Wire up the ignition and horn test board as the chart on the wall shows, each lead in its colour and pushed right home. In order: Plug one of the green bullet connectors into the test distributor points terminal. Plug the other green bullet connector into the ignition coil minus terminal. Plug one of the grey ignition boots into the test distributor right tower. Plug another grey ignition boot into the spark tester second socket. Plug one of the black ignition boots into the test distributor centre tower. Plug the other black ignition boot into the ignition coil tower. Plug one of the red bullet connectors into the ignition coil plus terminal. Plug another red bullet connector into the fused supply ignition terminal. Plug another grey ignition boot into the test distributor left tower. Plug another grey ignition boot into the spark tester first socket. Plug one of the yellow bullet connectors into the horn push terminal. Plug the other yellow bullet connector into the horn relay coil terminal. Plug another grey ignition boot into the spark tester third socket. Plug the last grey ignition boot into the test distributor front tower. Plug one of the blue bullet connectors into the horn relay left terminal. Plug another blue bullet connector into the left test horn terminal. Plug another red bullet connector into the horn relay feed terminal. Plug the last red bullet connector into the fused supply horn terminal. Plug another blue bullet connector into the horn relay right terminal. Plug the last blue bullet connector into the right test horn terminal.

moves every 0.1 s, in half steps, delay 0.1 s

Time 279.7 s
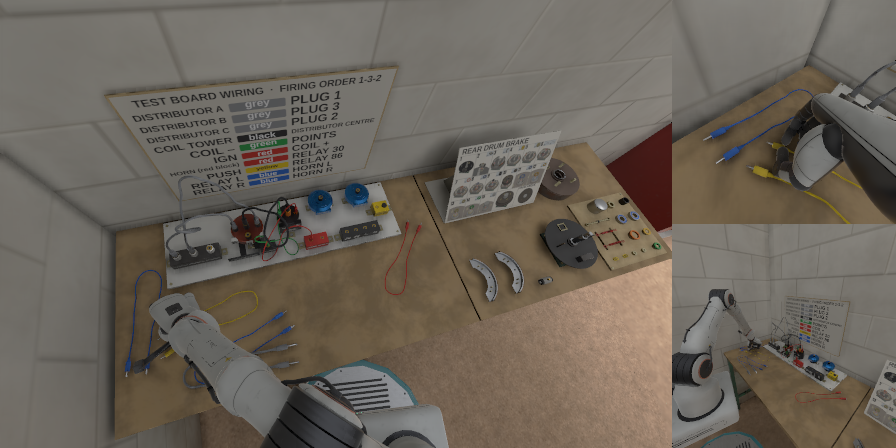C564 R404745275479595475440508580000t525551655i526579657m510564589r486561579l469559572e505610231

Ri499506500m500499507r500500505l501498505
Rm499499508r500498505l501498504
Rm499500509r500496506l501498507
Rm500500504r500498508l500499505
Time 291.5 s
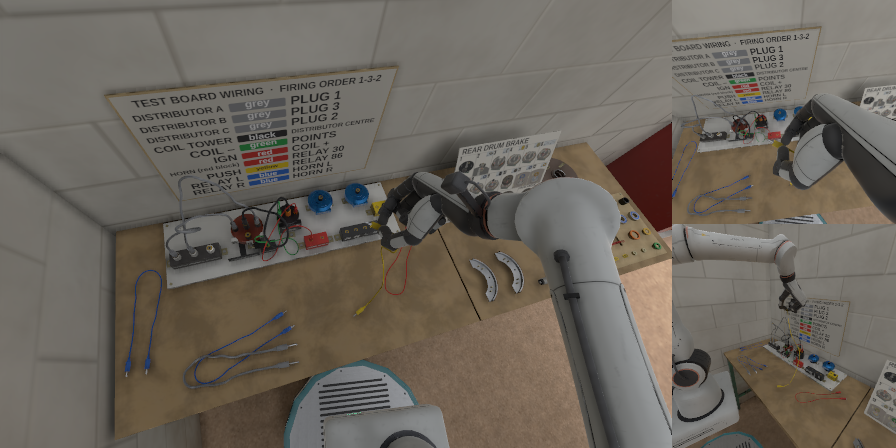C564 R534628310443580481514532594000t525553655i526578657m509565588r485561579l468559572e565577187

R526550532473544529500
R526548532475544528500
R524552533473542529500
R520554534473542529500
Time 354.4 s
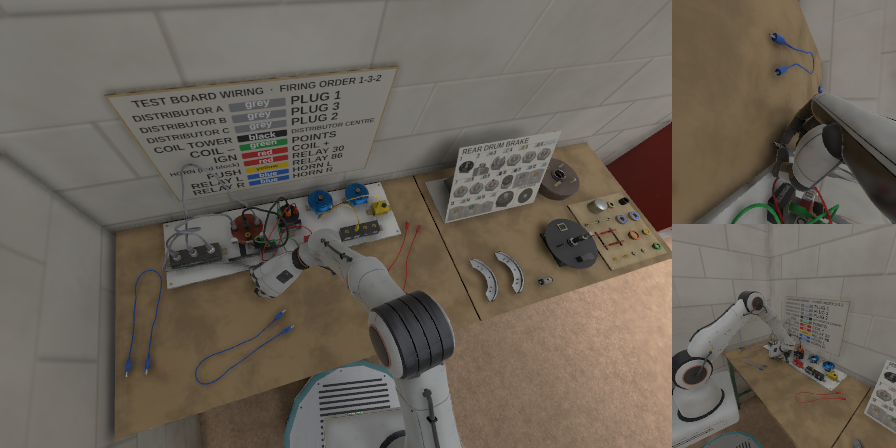C564 R467745321450576541446510417000t524550654i526580656m509562593r486558582l470558575e539612262

R507498496m500502498r500502498l500501498
R507498496
R507498496t501506498i501495498m500501499r499501499
R505500496
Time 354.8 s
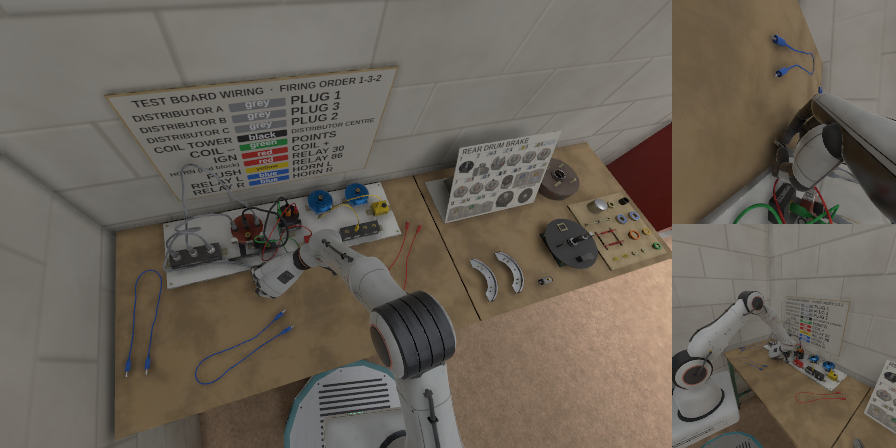C564 R468745321450576542446510417001t524550654i526580656m509564590r486560580l469559572e539612262

hold
R503500497
Rt501507497i501494498
Rt501508496i501493497
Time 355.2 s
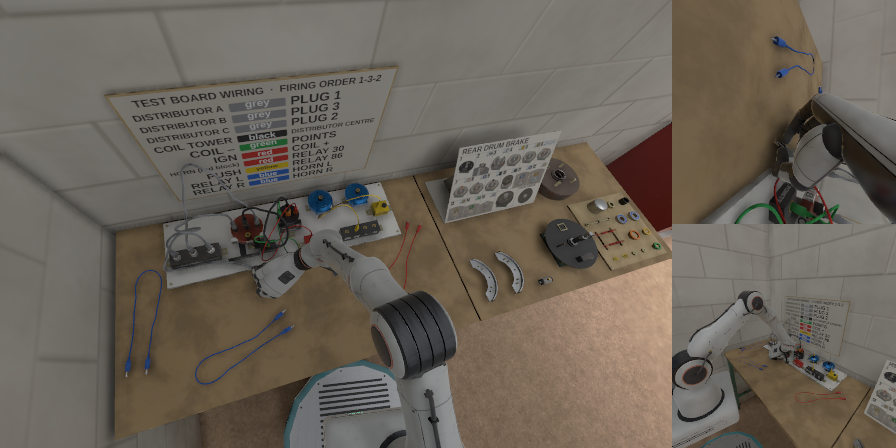C564 R468745321450576542446510417001t524550655i526580656m509564589r485561579l469559572e540611262

Rt501509496i501492496
Rt502511495i502491495
Rt502512495i502490495
Rt502512494
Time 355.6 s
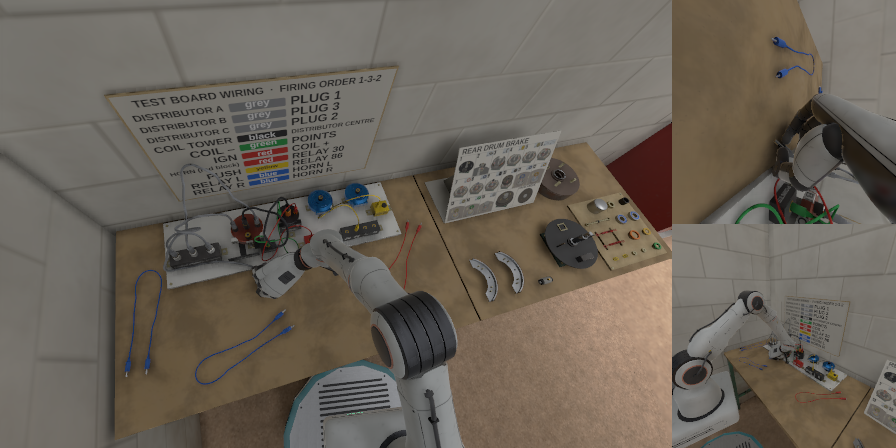C564 R468745321450576542446510417000t524550655i526580657m509564589r485561579l469559572e540611262

Ri502489494
hold
hold
hold
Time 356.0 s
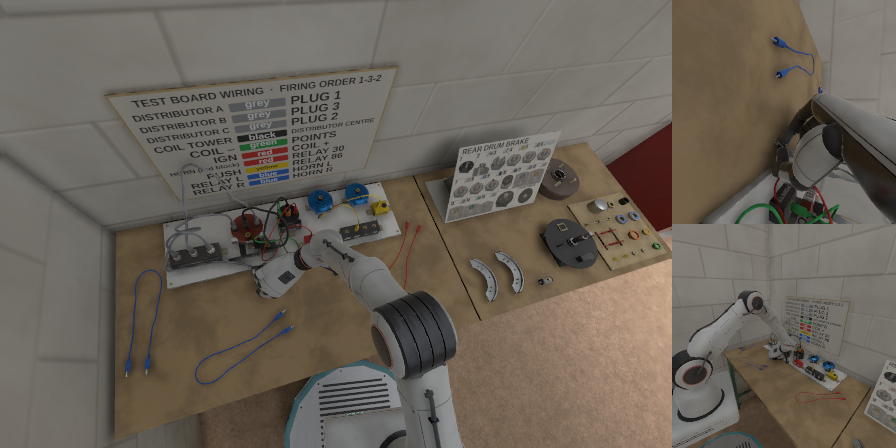C564 R468745321450576541446510417000t525550655i526580657m509564589r485561579l469559572e540611262

hold
R505498496500502500500
R511496495
R516494491500502500500
R518494489500504500500t501509496i501493497r500501499
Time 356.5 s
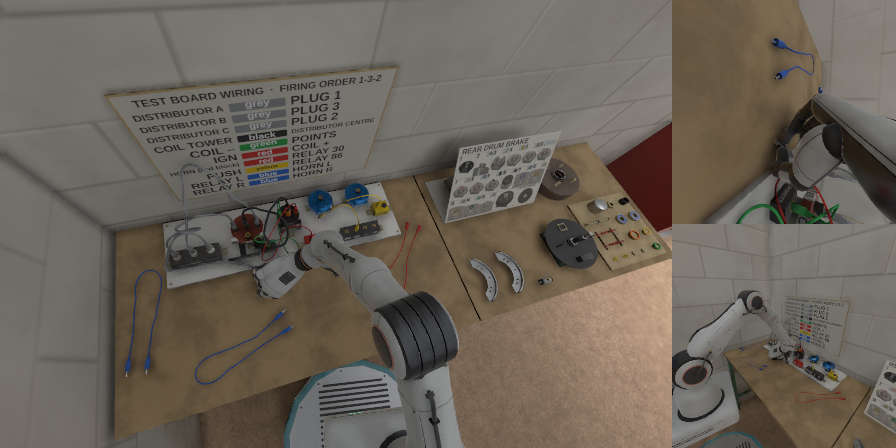C564 R469745320451576542445510417000t525550655i526580657m509564589r485561579l469559572e540611261

R518492484498506501500t501506497i501496498m500500499
R518492476498508501500
R511494466497514503500
R498494457497520503500
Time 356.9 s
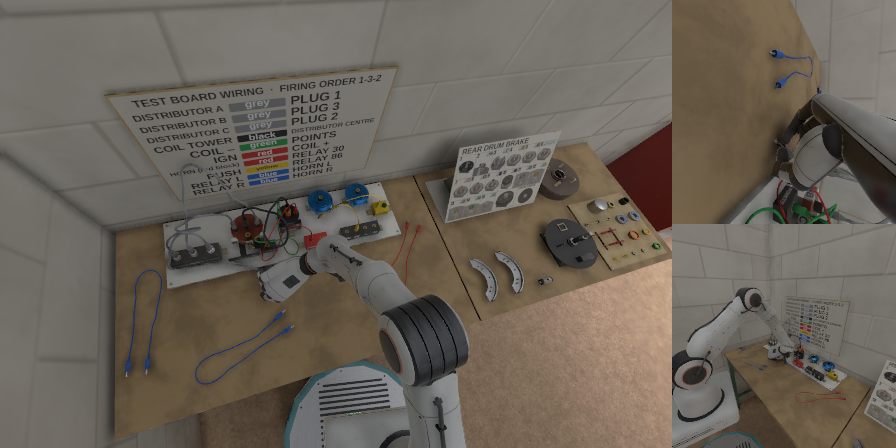C564 R473744317453577543441509419000t524551655i526581657m509564588r486561579l469559572e542607259

R482496443495526505500t501507497i501494497m500500501
R469494436495532505500t501508496i501493496
R458496435497534505500t501509496i501492496
R447496438497534505500t501510495i501491495
